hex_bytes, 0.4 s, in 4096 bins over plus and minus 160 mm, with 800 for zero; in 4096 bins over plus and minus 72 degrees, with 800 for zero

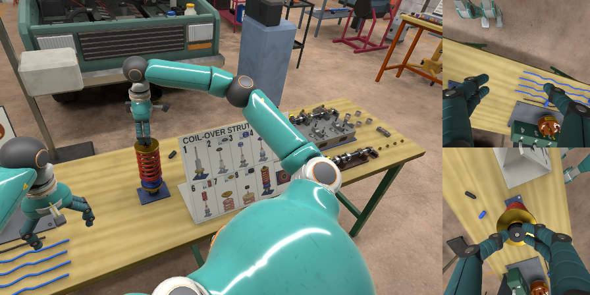R -210 577 718, 0 100 -1, 14 -1 -99, 20, tips 0 -19 145, 12 17 146, -12 19 146. L -332 587 372, -1 100 1, -76 0 -65, 92, tips 0 55 146, 12 -53 147, -12 -54 147. Base. Camera 850, 4 64 76, 100 -6 0

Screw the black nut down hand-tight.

80A80E8047FE803D31F568008147F98007E87FD800800800800800800800800800447800800800800800800800800800800800800
